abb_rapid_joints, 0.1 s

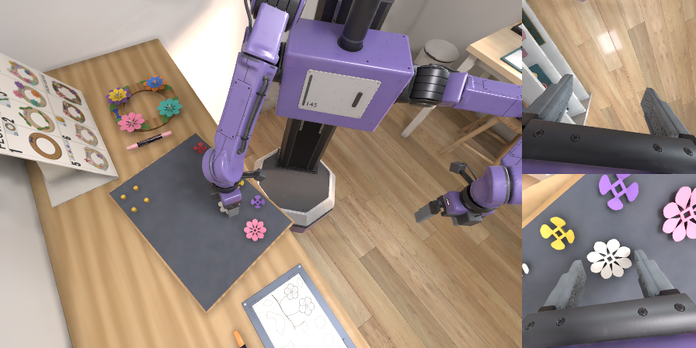R joints 155 -12 -7 118 33 -47 52, 444 -253 40, -1 0 -100, 84 55 -1, 68. L joints 140 79 48 124 64 112 -169, 402 328 89, 0 0 -100, -11 99 1, 94. Torso joints 623. Base. Camera 721 -151 739, -48 -3 -88, -17 98 6
T_ROB_R: MoveAbsJ [155.3,-11.9,-6.8,117.6,33.2,-47.4,51.9], vmax, fine, tool0;
T_ROB_R: g_MoveTo 67.9;
T_ROB_L: MoveAbsJ [140.0,79.3,47.9,124.0,64.2,112.1,-168.9], vmax, fine, tool0;
T_ROB_L: g_MoveTo 94.0;
Set_torso [623.5];
Set_base [0.0,0.0,0.0];

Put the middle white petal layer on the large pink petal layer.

T_ROB_R: MoveAbsJ [153.6,-11.3,-6.5,117.7,33.1,-45.1,50.7], vmax, fine, tool0;
T_ROB_R: g_MoveTo 64.9;
T_ROB_L: MoveAbsJ [139.9,79.3,47.9,123.9,64.2,112.1,-168.9], vmax, fine, tool0;
Set_base [-0.1,0.0,0.0];
